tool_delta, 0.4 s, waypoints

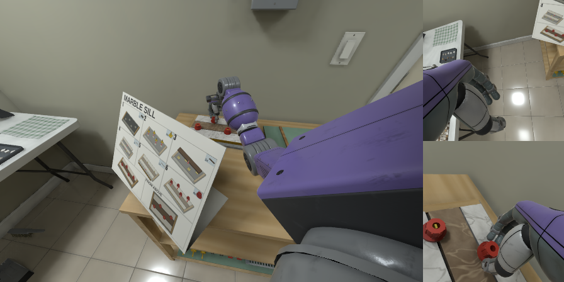R 15 400 634, 1 100 0, -36 1 93, 30, tips 15 24 124, 24 69 125, 6 69 124, -10 41 58. L -538 24 0, 14 91 -40, 30 -42 -86, 30, tips 15 -24 125, 23 -69 125, 6 -69 125, -10 -40 66. Base. Head -49 41. Camera 458, 0 66 75, 100 0 0

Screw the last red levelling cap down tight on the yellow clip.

R499501500499501406504t500497500i500502500m500502501r500499507 L500500500500500500499t500500500m500500501r500500500 B500500500 E501500
